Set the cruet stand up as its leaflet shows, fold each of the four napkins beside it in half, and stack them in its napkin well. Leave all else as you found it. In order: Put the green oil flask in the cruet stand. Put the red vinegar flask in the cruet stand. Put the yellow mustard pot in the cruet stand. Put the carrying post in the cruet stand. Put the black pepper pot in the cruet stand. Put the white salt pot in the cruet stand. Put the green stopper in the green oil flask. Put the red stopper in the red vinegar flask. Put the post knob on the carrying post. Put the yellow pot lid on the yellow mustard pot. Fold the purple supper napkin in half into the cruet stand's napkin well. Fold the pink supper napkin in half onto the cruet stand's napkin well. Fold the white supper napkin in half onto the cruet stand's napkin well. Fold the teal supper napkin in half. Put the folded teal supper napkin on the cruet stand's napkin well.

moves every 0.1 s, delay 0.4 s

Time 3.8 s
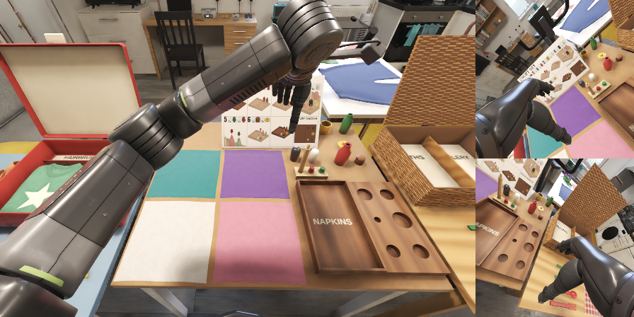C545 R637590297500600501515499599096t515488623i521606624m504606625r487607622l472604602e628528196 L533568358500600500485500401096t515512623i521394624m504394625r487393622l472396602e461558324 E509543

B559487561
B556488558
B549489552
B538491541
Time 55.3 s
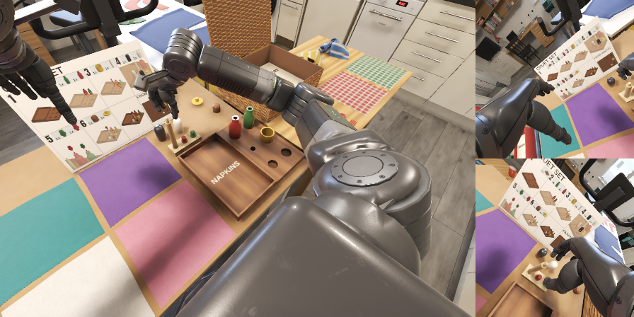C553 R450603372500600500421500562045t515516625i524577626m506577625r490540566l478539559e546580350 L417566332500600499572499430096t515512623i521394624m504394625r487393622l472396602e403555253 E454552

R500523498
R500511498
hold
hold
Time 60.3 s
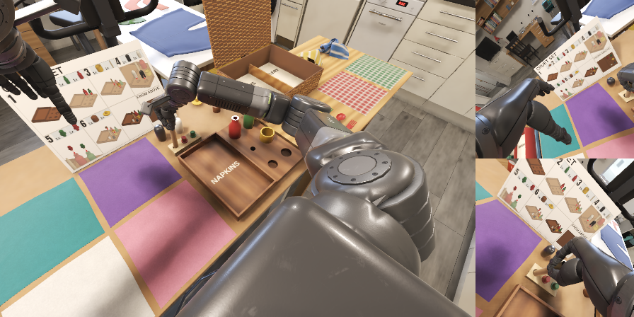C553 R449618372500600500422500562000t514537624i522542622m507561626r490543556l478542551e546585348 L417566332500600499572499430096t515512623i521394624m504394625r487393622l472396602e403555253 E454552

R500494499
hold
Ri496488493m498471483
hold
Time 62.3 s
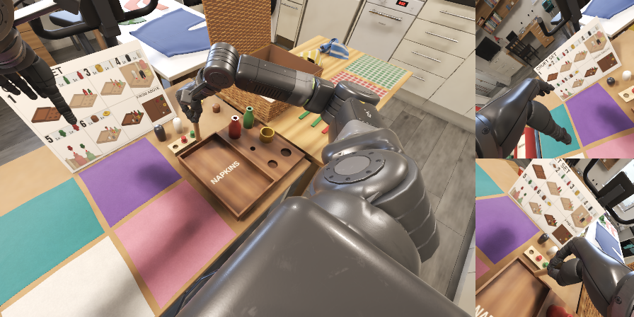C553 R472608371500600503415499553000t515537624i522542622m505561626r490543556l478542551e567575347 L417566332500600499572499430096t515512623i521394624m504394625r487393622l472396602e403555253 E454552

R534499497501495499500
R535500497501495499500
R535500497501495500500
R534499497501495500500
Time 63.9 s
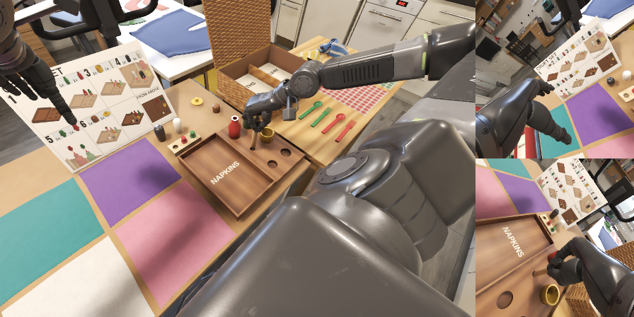C553 R519616369501600507405499532000t515536624i522542622m505560626r490543556l478542551e599529324 L416566332500600499572500430096t515512623i521394624m504394625r487393622l472396602e403555253 E454552

R499499499
R498499500499499500500
R498500500
R498501500499500500500
R499502499t508538480m499471482
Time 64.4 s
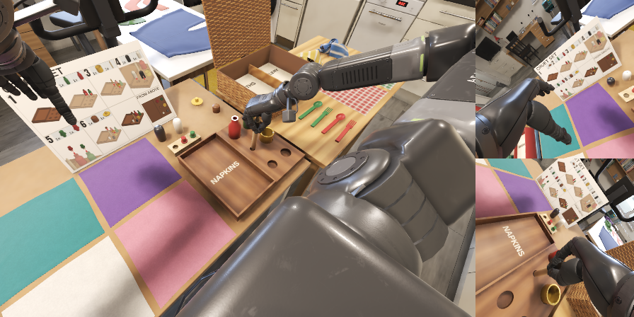C553 R519617369501600507405499533000t515536624i522542622m505560626r490543556l478542551e599529325 L416566332500600499572500430096t515512623i521394624m504394625r487393622l472396602e403555253 E454552

R499502499
R499502499
R499502499
R500502499500500500500
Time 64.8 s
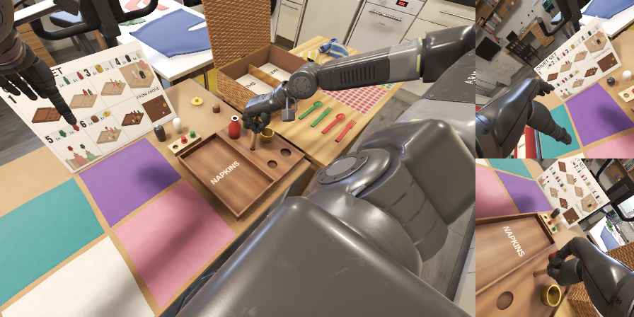C553 R518617369501600506405499532000t515536624i522542622m505560626r490543556l478542551e599530325 L416566332500600499572500430096t515512623i521394624m504394625r487393622l472396602e403555253 E454552

R500502499
R499502499
R499502499
R499502499
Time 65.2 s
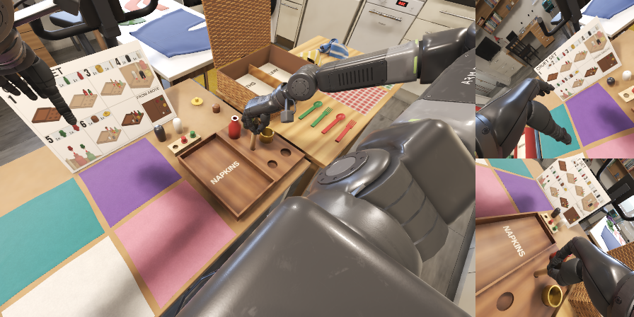C553 R518619369501600505405499532000t515536624i522542622m506560626r490543556l478542551e598531326 L416566332500600499572500430096t515512623i521394624m504394625r487393622l472396602e403555253 E454552

R500503499
R500503499
R499502498
R499502498
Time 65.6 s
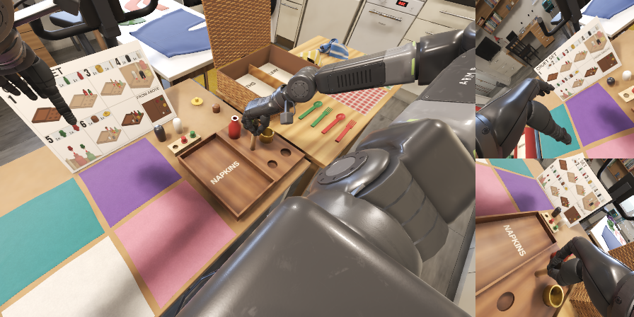C553 R518620369501600505405499532000t515536624i522542622m506560626r490543556l478542551e598532326 L416566332500600499572500430096t515512623i521394624m504394625r487393622l472396602e403555253 E454552

R499502498
R499502499
R499502499
R500503499
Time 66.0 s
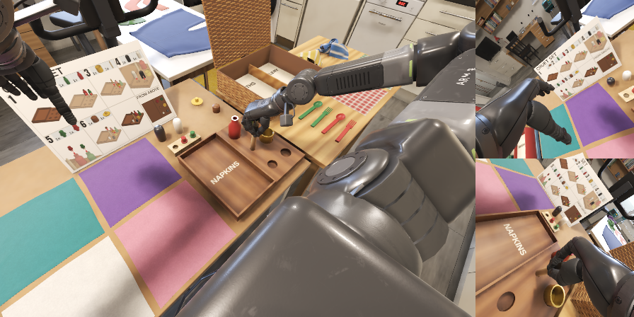C553 R518622369501600505405499532000t515536624i522542622m506560626r490543556l478542551e598533327 L416566332500600499572500430096t515512623i521394624m504394625r487393622l472396602e403555253 E454552

R500499499
hold
hold
hold
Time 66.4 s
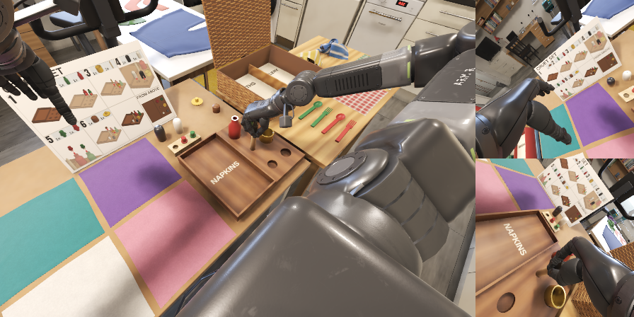C553 R518622370501600506405499532000t515536624i522542622m506560626r490543556l478542551e598533328 L416566332500600499572500430096t515512623i521394624m504394625r487393622l472396602e403555253 E454552

hold
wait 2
R500500498t508538481m499471481
R500501498
R500502498
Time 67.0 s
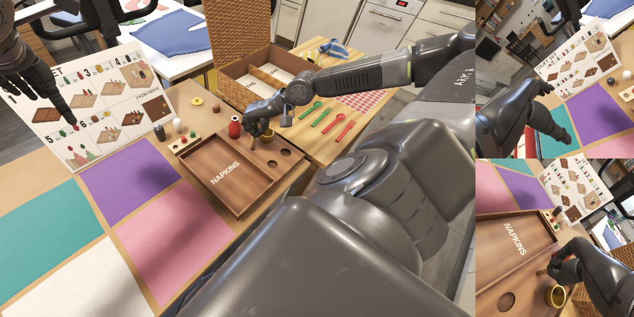C553 R518622370501600505405499532000t515536624i522542622m506560626r490543556l478542551e598533327 L416566332500600499572500430096t515512623i521394624m504394625r487393622l472396602e403555253 E454552

R499503499
hold
R500504499
R500505499
R500505498
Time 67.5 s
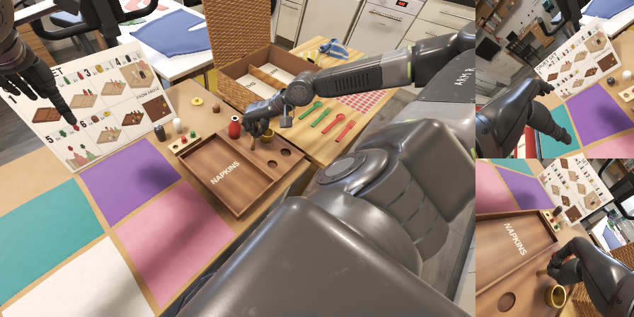C553 R518623370501600506405499532000t515536624i522542622m505560626r490543556l478542551e598533328 L416566332500600499572500430096t515512623i521394624m504394625r487393622l472396602e403555253 E454552

R500506498
hold
R501507499
R501508499
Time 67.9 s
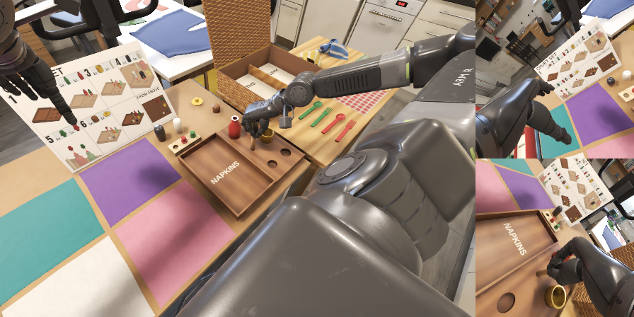C553 R518623370501600506405499532000t516536625i522542622m505559625r490543556l478542551e598534328 L416566333500600500572500430096t515512623i521394624m504394625r487393622l472396602e403555253 E454552

R501509498t506539480m499474484
Rt505541477m500478488
R499503500i495486491m500493498
R499501499t506535479
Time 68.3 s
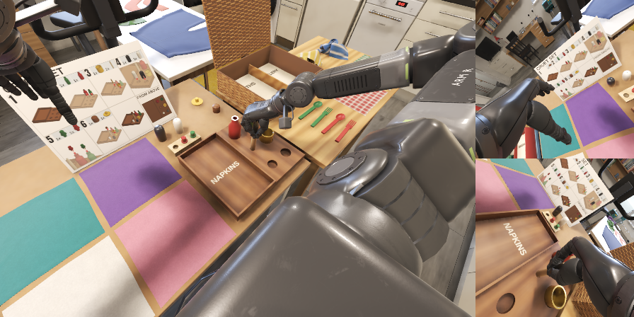C553 R518623370500600506405498532000t516536625i522543623m505558624r490543556l478542551e598534328 L416566333500600500572500430096t515512623i521394624m504394625r487393622l472396602e403555254 E454552

R499500498i495485491
R499500498
R499501499t506532480
R500502499
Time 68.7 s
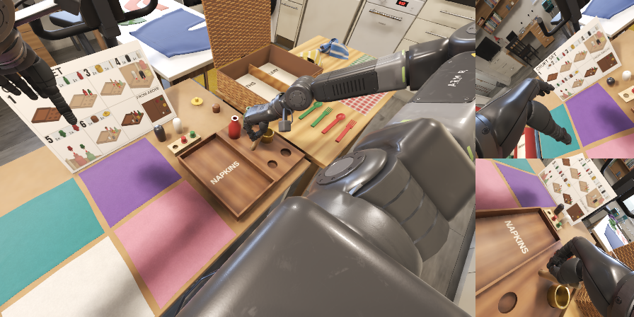C553 R518626369501600505405499532000t515544622i523547624m505544619r490543556l478542551e597535328 L416566332500600499572500430096t515512623i521394624m504394625r487393622l472396602e403555253 E454552

Rt504526486i496487494m500496498r500501498l500501498
Rt503518491i498492497m500500501
Rt501509495i499494498m500504503
Rt500500499i500499500m501507505r499501498l499501498
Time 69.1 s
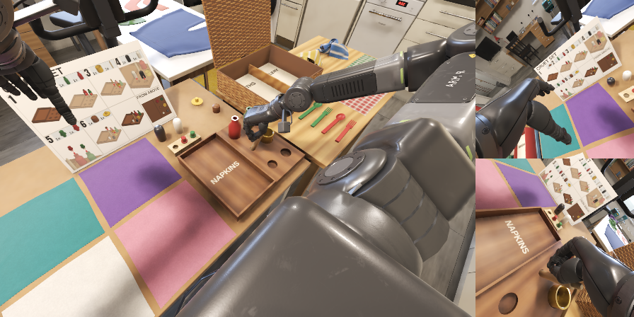C553 R518627369501600505405499532000t515545622i523547624m505544619r490543556l478542551e597536329 L416566332500600499572500430096t515512623i521394624m504394625r487393622l472396602e403555253 E454552

R499498499t500496501i501502501m500508505r499501499l500501499
Rt500490501i502510502m499514505r500499501l500499501
R499497499t499478502i503521503m500524504r500497507l502496508
R499496499t500473501i501528501m501527501r500497512l502496509
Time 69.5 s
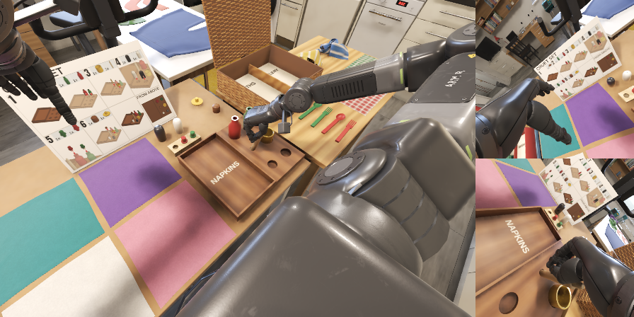C553 R518627369501600505405499532000t515543622i525548625m505546621r490544554l478543549e597536329 L416566332500600499572500430096t515512623i521394624m504394625r487393622l472396602e403555253 E454552

R500496499t500477500l501498507
R500496499i498513498
R500496498t500496500i498505499r500500502l500500502
R499496498i498502499r500500501
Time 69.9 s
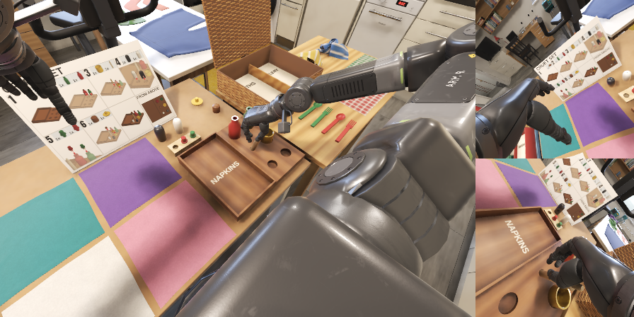C553 R518627369501600505405499532029t514525624i527567628m504570626r490541560l479540554e597535329 L416566332500600499572500430096t515512623i521394624m504394625r487393622l472396602e403555253 E454552

R499497499t500502501m501500500l500500502
R499497499m501499499
R499497499l501500501
R499496498m500499500
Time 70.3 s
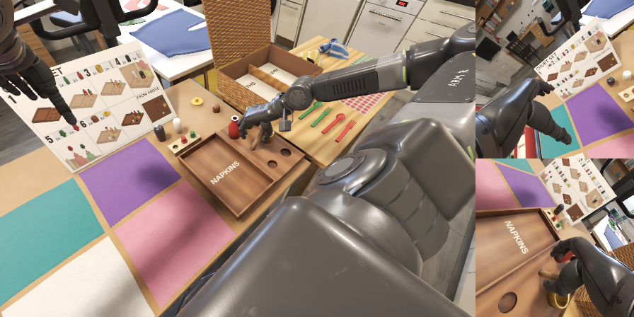C553 R518626369501600505405499532052t515512624i525579626m505580626r490540565l478539558e597535328 L416566332500600499572500430096t515512623i521394624m504394625r487393622l472396602e403555253 E454552

R500496498
R500496499
R499497499
R499496499
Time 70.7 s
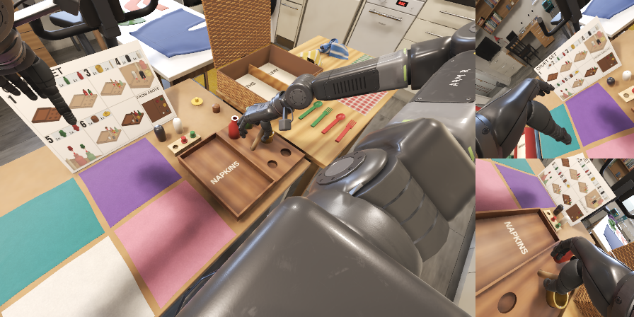C553 R518625369501600505405499532050t515514624i524580626m506579625r490540566l479539559e597534328 L416566332500600499572500430096t515512623i521394624m504394625r487393622l472396602e403555253 E454552

hold
hold
hold
hold
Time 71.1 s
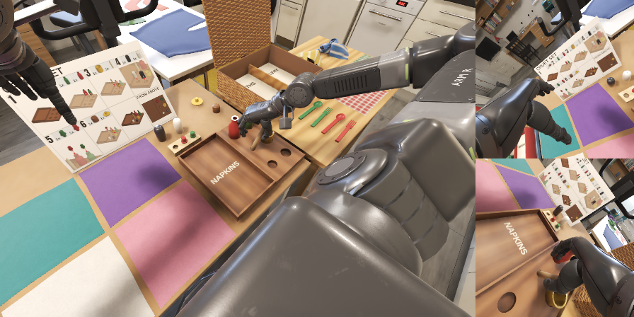C553 R518624369501600505405499532050t515514625i524580626m506579626r490540566l479539559e597534328 L416566332500600499572500430096t515512623i521394624m504394625r487393622l472396602e403555253 E454552

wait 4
R499499499
hold
R499498499t500503500i500496500m500496500
R499495499t500505500i500495500m500495500
R500492498t500501500i500499500m500499500
R500489498t501512498i499494499m500494498r500500499l500500499
R501486499t500502500i500498500m500499500r500500501l500499500
R501484499t501508499i499494499m500495499r500500499l500500499
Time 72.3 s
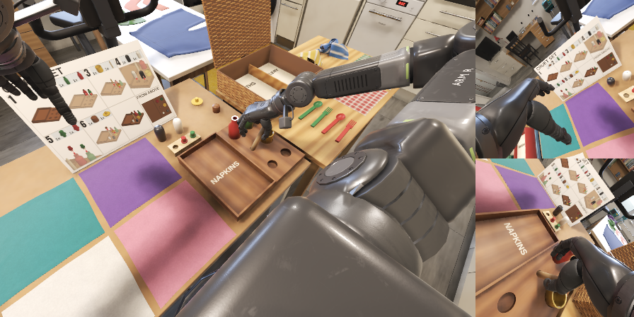C553 R518623370501600505405499532049t515514625i524579626m506578626r490540566l479539559e597534328 L416566332500600499572500430096t515512623i521394624m504394625r487393622l472396602e403555253 E454552

R501483499t500496501i500501500m500502501r500500501l500500501
R503485499
R505488501499500500500
R509493502498500500500
